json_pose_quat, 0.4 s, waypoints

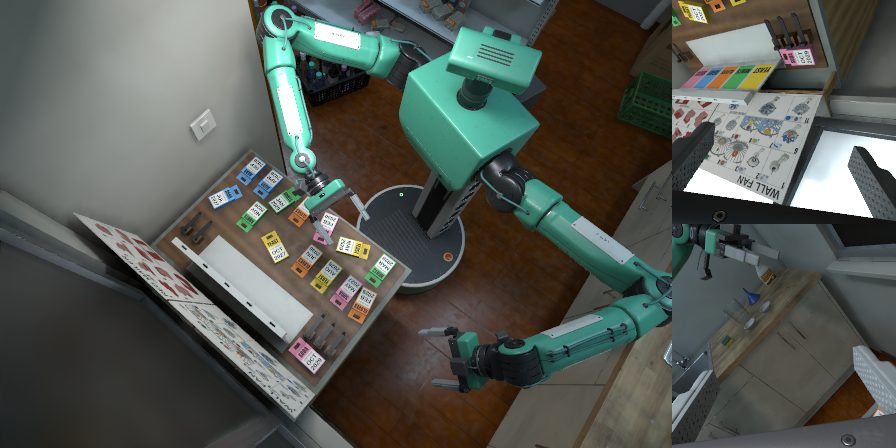R 509 106 435, -6 96 -27, 87 -8 -48, 110. L 516 483 433, 53 -44 -73, 26 90 -35, 110. Base. Camera 745 407 1441, -20 -30 -93, -85 53 1
{"right": {"position": [0.509, 0.106, 0.435], "rotation": [0.533, -0.678, -0.417, -0.287], "gripper": 0.110}, "left": {"position": [0.516, 0.483, 0.433], "rotation": [0.299, 0.070, 0.928, -0.212], "gripper": 0.110}, "base": [0.000, 0.000, 0.000]}

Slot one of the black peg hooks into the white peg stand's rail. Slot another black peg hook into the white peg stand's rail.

{"right": {"position": [0.545, 0.128, 0.404], "rotation": [0.583, -0.739, -0.212, -0.261]}, "left": {"position": [0.532, 0.447, 0.396], "rotation": [0.318, 0.076, 0.907, -0.265]}}
